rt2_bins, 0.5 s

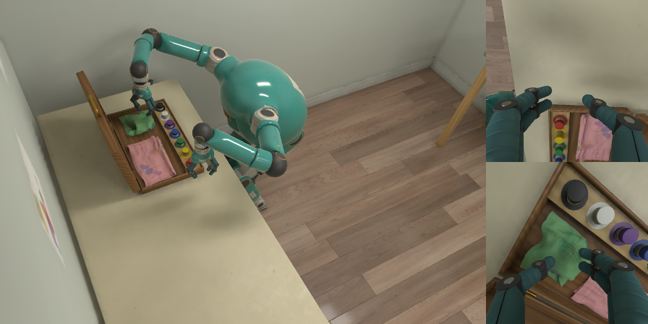R 529 -134 93, 0 -1 -100, -61 79 -1, 35, tips 0 -27 145, 12 25 147, -12 25 147. L 465 350 157, -1 0 -100, 100 -3 -1, 45, tips 0 32 145, 12 -31 146, -12 -31 147. Base. Camera 928 1301 1554, -35 -52 -78, -87 48 8

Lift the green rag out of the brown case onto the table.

0 118 113 130 128 127 59 185 128 128 128 128 128 128 128 128 128 128 128 128 128 128 128 162 128 128 128 128 128 128 128 128 128 128 128 128
